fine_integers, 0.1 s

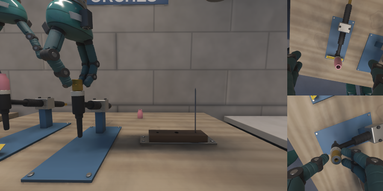R 455 93 175, 1 -1 -100, 90 -44 1, 23, tips 0 -21 146, 12 20 147, -12 20 146. L 582 314 257, 0 0 -100, 0 -100 0, 126, tips 0 75 145, 12 -74 147, -12 -74 147. Base. Camera 187 -14 163, 98 -15 -9, -15 -99 0
45529,9294,17478,26510,16612,86,2325,0,-2073,14554,1152,1959,14693,-1151,1967,14638,58153,31406,25693,31412,25,3,12610,0,7514,14544,1152,-7408,14654,-1151,-7408,14654,0,0,0

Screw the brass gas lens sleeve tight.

45508,9193,17478,21709,22539,-58,2329,0,-2005,14548,1152,1946,14697,-1152,1891,14632,58178,31412,25683,31413,23,3,12610,0,7515,14544,1152,-7408,14653,-1152,-7408,14653,1,2,0
